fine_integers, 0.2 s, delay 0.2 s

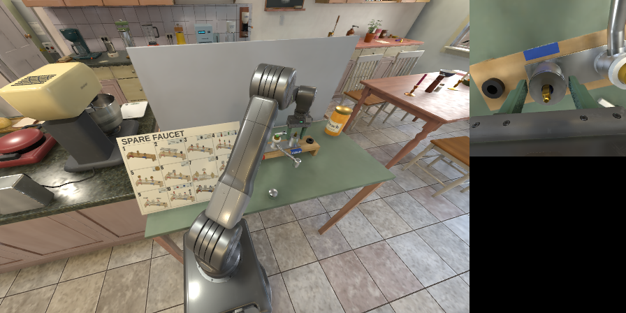R 480 -492 129, -7 1 -100, 16 99 -1, 63. Base. Head -14 46. Camera -89 -22 662, 68 -16 -72, -24 -97 0
47966,-49185,12882,-2474,-30598,-2,6297,0,0,0,-2386,7977

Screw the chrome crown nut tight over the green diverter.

47230,-46304,19237,-2141,-30728,-99,6297,0,-21,0,-2391,7976
